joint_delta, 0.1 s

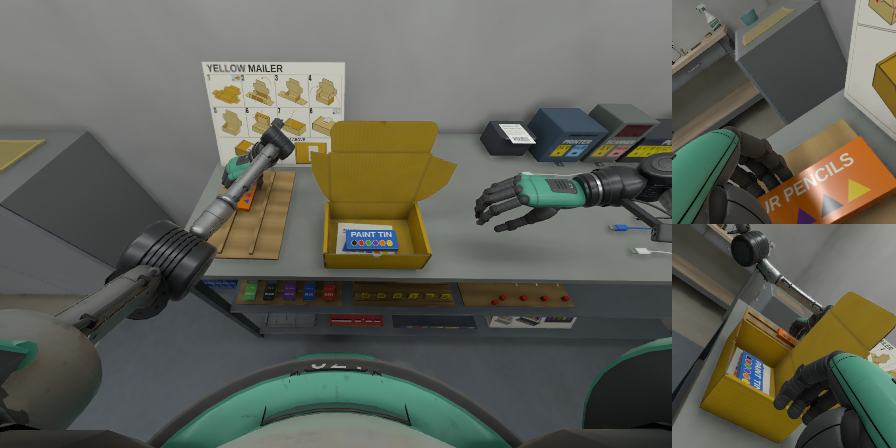R joints -5 67 8 96 128 -81 -83, 381 -326 986, 6 42 -91, 15 89 42, 37, tips 15 21 125, 21 73 126, 4 73 125, -12 73 121, -27 75 109. L joints 51 8 -35 55 -17 -103 105, 608 273 881, 11 18 -98, -3 -98 -19, 49, tips 15 -12 124, 21 -76 125, 4 -75 125, -13 -74 121, -27 -75 109. Torso joints 313. Base. Head 0 50. Camera 102 0 1360, 59 0 -80, 0 -100 0

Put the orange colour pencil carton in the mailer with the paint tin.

R501500499500500500500499t500499500i500500500r500501500l500500500 L500500500499500500500483t500485499i500505500m499498500r501500500l499501500 B500500500 E501500
